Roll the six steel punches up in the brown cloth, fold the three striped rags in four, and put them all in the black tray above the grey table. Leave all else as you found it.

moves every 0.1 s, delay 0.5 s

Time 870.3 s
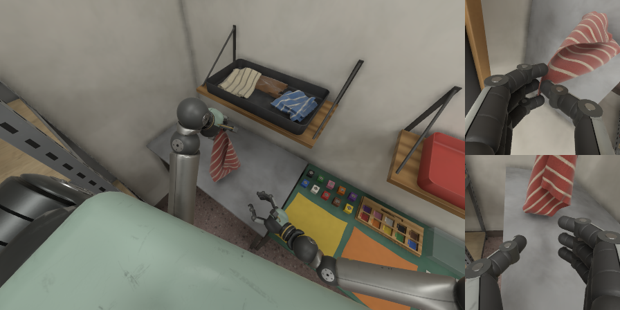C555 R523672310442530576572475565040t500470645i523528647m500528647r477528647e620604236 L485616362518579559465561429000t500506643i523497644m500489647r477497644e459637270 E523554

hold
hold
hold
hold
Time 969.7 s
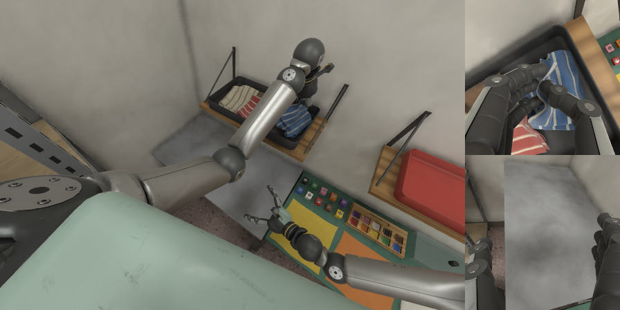C555 R527673308447543573571476566126t500424645i523574647m500574647r477574646e623599236 L566605387532587536536524410000t500505643i523497644m500489647r477498644e494600310 E523554

L495479491510505499500
L494477491510504498500
L494475490511504498500
L493474490512504498500
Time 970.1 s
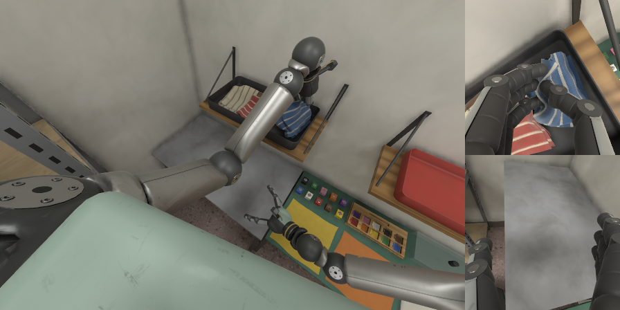C555 R527673308447543573571475566126t500424645i523574647m500574647r477574646e623599236 L565597384537581546531536412000t500505643i523497644m500489647r477498644e490605309 E523554

L492473490512504498500
L491473490511504498500
L492473490511504498500
L492473490511504498500
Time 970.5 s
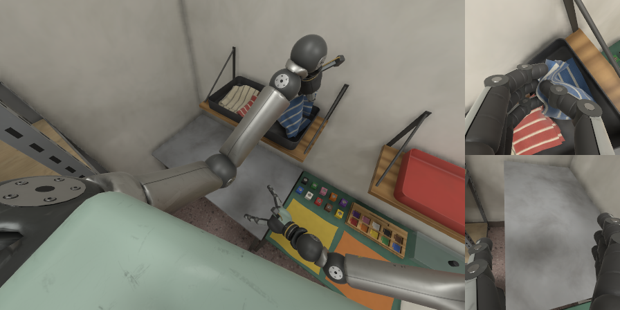C555 R527673308447543573571476566126t500424645i523574647m500574647r477574646e623599236 L564588381541572556526549417000t500505643i523497644m500489647r477498644e486608309 E523554

L492473490511504498500
L492473490511504498500
L491472490512504498500
L490471491512503499500
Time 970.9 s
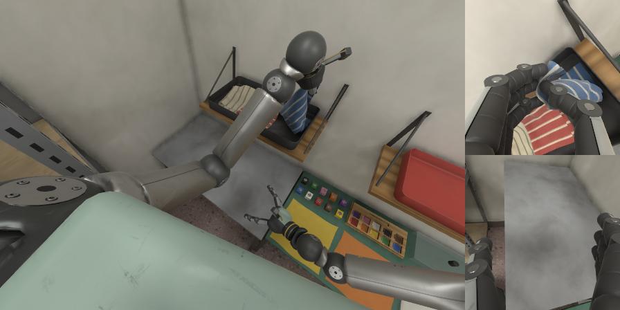C555 R527673308447543573571475566126t500424645i523574647m500574647r477574646e623599237 L561576377547560565523563426000t500505643i523497644m500488647r477498644e482609311 E523554

L490471491511503500500
L491470491511503500500
L491470491511503500500
L490470491512503500500
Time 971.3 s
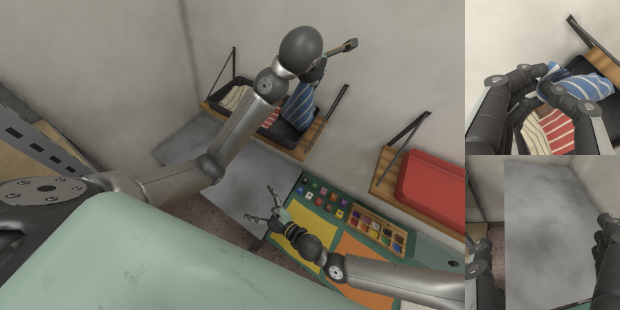C555 R527673308447543573571475566126t500424645i523574647m500574647r477574646e623599237 L558564372553547571521574436000t500505643i523497644m500488647r477498644e478610313 E523554

L490473492511502499500
L493484495506501499500
L497494497
hold
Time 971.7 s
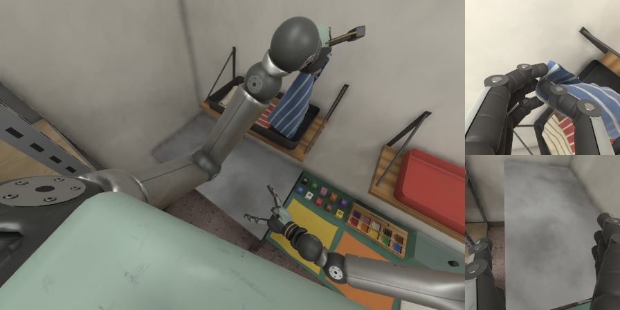C555 R527673308447543573571475566126t500424645i523574647m500574647r477574646e623599237 L555551369556534576518584449000t500505643i523497644m500488647r477498644e476607316 E523554

L499499499
hold
hold
hold
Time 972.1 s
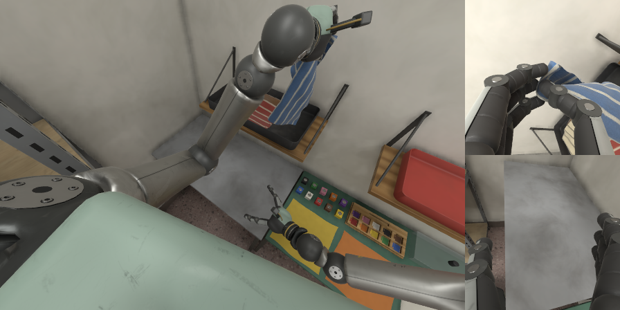C555 R527673308447543573571475566126t500424645i523574647m500574647r477574646e623599237 L552542366558524578517590459000t500505643i523497644m500488647r477498644e475606318 E523554

hold
hold
hold
hold
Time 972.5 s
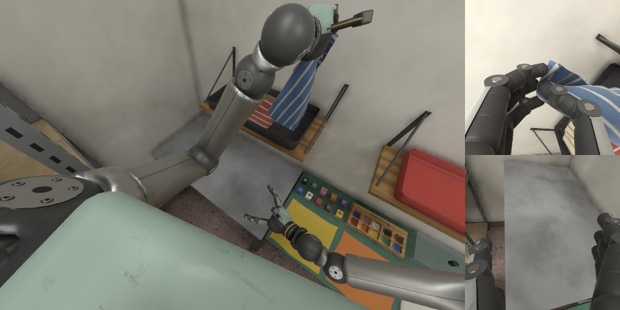C555 R527673308447543573571475566126t500424645i523574647m500574647r477574646e623599237 L552542366558524578517590459000t500505643i523497644m500488647r477498644e475606318 E523554

hold
hold
hold
hold
